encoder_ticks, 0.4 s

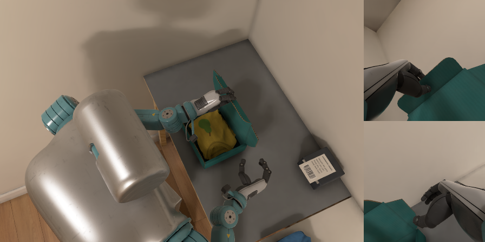R joints -10 35 -28 129 -41 -40 145, 435 -167 183, 70 67 -26, 69 -72 0, 45, tips 15 16 124, 21 76 125, 4 77 125. L joints 21 21 -47 117 -52 -37 70, 521 32 268, 85 -28 -45, -43 14 -89, 0, tips 15 -42 124, 21 -56 125, 3 -55 126. Torso joints 345. Base. Camera 15 -261 1254, 30 32 -90, 73 -69 0
1929,2446,1734,3521,1577,1596,3701,45,15,16,124,21,76,125,4,77,125,2288,2286,1514,3377,1452,1626,2841,0,15,-42,124,21,-56,125,3,-55,126,345,0,0,2048

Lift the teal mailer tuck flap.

1930,2446,1734,3521,1579,1595,3700,45,15,16,124,21,76,125,4,76,125,2272,2274,1522,3358,1406,1645,2869,0,17,-53,120,20,-47,122,4,-44,120,345,0,0,2048
